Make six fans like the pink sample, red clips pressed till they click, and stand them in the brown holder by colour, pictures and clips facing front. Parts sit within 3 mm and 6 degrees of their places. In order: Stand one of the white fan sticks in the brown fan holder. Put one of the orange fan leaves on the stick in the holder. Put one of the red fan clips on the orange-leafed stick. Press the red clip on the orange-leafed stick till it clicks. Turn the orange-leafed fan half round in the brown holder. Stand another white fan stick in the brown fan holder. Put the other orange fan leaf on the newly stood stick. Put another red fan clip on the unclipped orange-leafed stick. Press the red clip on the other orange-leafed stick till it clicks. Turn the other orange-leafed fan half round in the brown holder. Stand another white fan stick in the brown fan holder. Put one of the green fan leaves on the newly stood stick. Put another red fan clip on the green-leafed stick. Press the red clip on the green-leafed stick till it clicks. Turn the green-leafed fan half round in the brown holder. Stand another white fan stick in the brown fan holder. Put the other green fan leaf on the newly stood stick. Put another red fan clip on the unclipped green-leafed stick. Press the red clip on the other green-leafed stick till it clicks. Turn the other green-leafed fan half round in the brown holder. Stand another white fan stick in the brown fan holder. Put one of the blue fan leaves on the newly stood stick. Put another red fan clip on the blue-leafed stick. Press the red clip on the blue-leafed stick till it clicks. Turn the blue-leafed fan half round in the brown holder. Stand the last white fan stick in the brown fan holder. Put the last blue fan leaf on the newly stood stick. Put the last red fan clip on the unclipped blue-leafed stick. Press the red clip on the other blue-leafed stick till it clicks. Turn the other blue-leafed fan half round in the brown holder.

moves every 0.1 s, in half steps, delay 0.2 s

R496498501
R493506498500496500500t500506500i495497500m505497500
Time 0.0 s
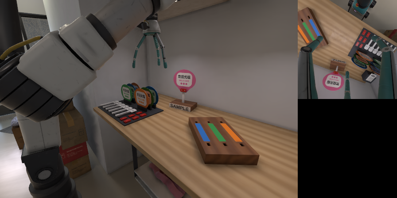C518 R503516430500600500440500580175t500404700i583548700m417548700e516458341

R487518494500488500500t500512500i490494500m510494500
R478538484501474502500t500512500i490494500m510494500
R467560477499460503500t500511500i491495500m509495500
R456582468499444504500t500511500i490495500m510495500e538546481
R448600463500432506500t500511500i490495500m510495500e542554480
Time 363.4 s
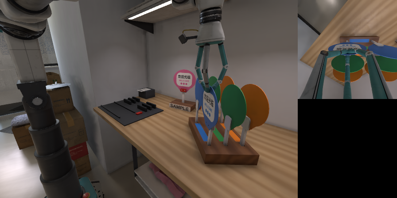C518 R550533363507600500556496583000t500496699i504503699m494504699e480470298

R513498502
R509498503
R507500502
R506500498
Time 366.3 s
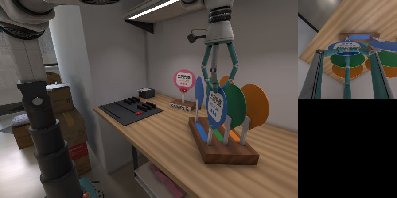C518 R556533363507600500556496583019t500485699i513508699m485509700e483471301

R496476501
R496456501t500496501i503502501m498501500e503490503
R494436506502498499500t500492501i507504501m494503500
R486434515500492500500t500493500i507504500
R470454535500482500500
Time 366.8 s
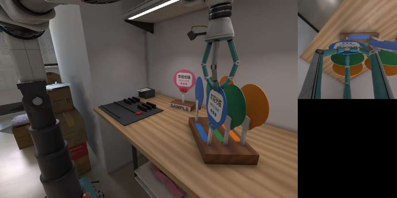C518 R556530363507600500556496583023t500482700i515509700m485509700e483471301

R452484558498468501500
R431520584498456501500
R414548602498446501500
R403564614499440503500
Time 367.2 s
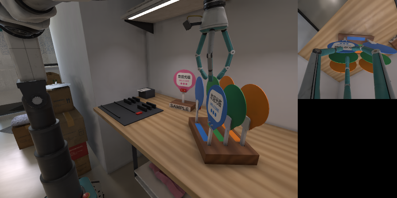C518 R552524369507600501547496588035t500476699i521512699m480512700e484470303

R399572620497436503500e522514528
R397572621499434503500
R397570623499432503500
R397570623499434503500
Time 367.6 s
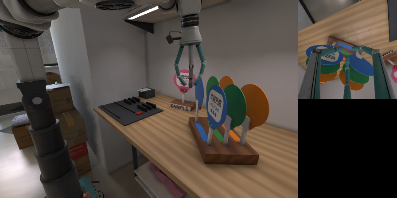C518 R537534386506600501517498599035t500476699i521512699m480512700e486472306

R396572623499434503500
R395574621498434501500
R395574621498434501500
R397576621498434501500e533546594
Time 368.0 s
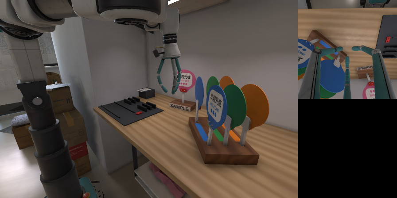C518 R522545406504600502480499598035t500476699i521512699m480512700e492476315

R397578621499434503500e531544599
R399578622499434503500
R397576621499436503500
R397576621498436501500
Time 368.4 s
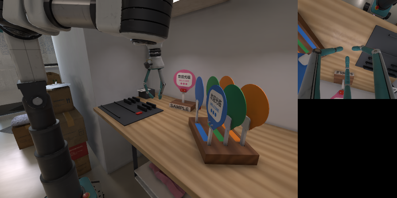C518 R506558425503600502447500585035t500476699i521512699m480512700e497483330

R397574621498436501500
R402574617498436501500
R408574609499440503500
R422576589501450502500
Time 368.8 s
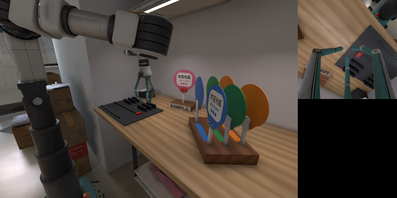C518 R490570444501600501421501561035t500476699i521512699m480512700e500491350

R441574568500464500500e485538575
R459566543500476500500
R478550524
R489532510502494499500
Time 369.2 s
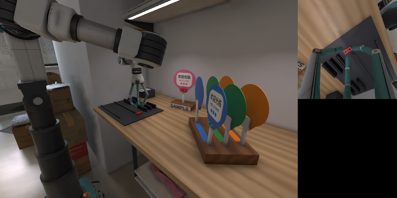C518 R479582458500600500408500538035t500476699i521512699m480512700e499499368

hold
hold
hold
hold
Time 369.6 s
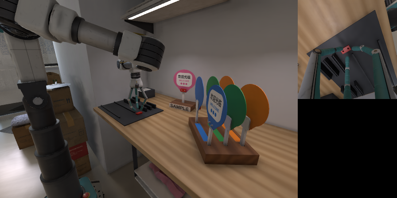C518 R477588460500600500406500535035t500476699i521512699m480512700e497502371

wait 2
R498510501
R498522501500498500500
R498532501
R500532500
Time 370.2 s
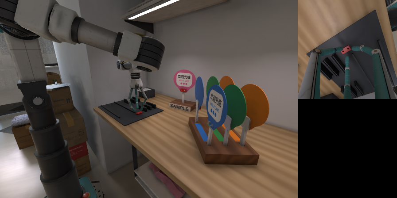C518 R477588460500600501406500535035t500476699i521512699m480512700e497502371

R500528500
R497524499
hold
hold
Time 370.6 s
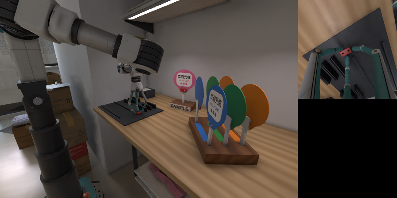C518 R477594460500600500406500534035t500476699i521512699m480512700e496505371

R498502501
hold
Rt500504500i496498500m505497500
R498498501498500501500
Rt500504500i496498500
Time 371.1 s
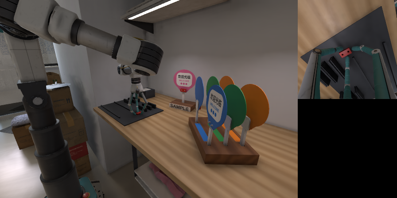C518 R477595460500600501406500534035t500476699i521512699m480512700e496506371

Rt500504500i496498500m505497500
Rt500505500i496498500
R497500499t500499500i496498500m500499500
Rt500503499i496497499m506496498
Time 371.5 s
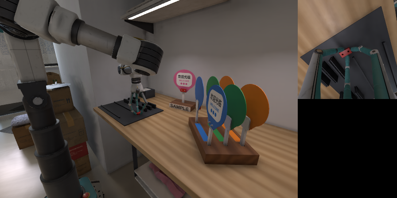C518 R477595460500600500406500534025t500481700i516510699m484509700e496506372

Rt500510496i489493495m514492494
Rt500517494i483490492m521488491
Rt500517494i482490492m521487491
R498488501t500514496i486492495m516488494
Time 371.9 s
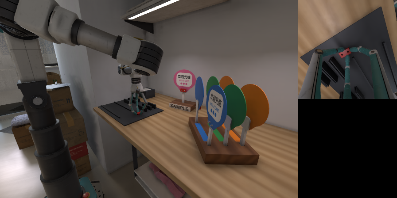C518 R477595460500600500406500534021t500482699i514508699m486509699e496506372

R496472501t500510497i490494496m513489495
R498460501
R496456501
R496464499
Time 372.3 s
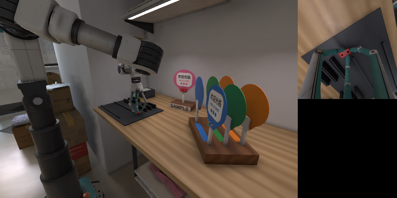C518 R477593460500600500406500534020t500483698i513508698m486509699e496505372

hold
hold
hold
Rm513488495
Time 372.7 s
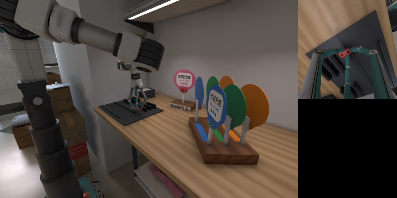C518 R477588460500600500406500534020t500483698i513508698m486509699e497503371

hold
R498494501
R499480498499500498500
R504464492499498496500
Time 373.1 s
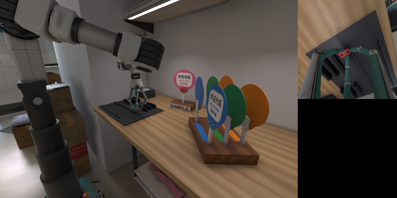C518 R477588460500600500406500534020t500483698i513508698m485509699e497503371

R514454472496494487500
R527452449491490478500
R546462417484484465500i490494497m513487494
R562474395479480454500t500512497m514487494e513466451
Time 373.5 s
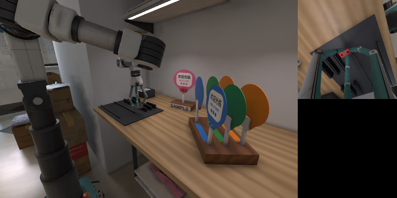C518 R479583457503600499405503532020t500483698i513508698m485509699e498501370

R571482377474476447500t500514496i487492495m516486492
R577486369473474444500t500516495i486491494m519485491
R577486365473474444500i485491494m520484491
R579488364472474442500
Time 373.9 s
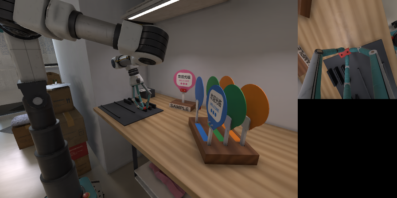C518 R490579441527596490406529520020t500482699i512508698m485508699e500496364

R579488364472474442500
R579490364472474442500e492494418
R579490362472474442500e489492411
R578492360472474442500e486490406
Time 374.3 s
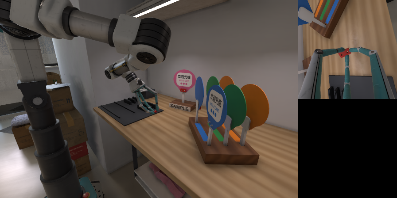C518 R505577419556581483418557501019t500482699i512507698m485508699e500494352

R575490359472472442500t499514496i489493496m516486493e472504391
R575486357472472440500t499512496i493495497m514488494e455520372
R569484353472472440500t499513496i492494497m515487493e439526356
R566480351472472440500t499514495i490493496m517486492e430518353
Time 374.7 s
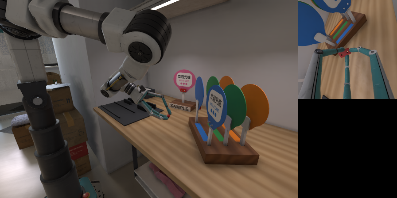C518 R520574397580557483441578481020t500482699i512508698m485508699e498493338

R564476356472472442500t499516495i487491495m519485492e431502367
R563476367475474445500t499517494i486491494m519484491e439486387
R565478392479478456500t499517495e453478416
R566484419485484467500t499516495i487491495e472476446
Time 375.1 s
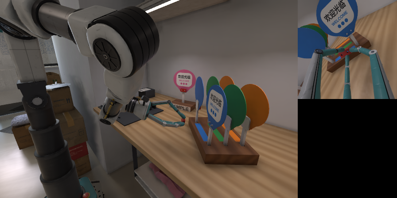C518 R532570374596527489471588462020t500483699i512507698m485508699e488497316

R559488449491490480500
R547494472496494489500t499511497i494495498m514487494
R530496488t499511497
Rt499512496i494495498
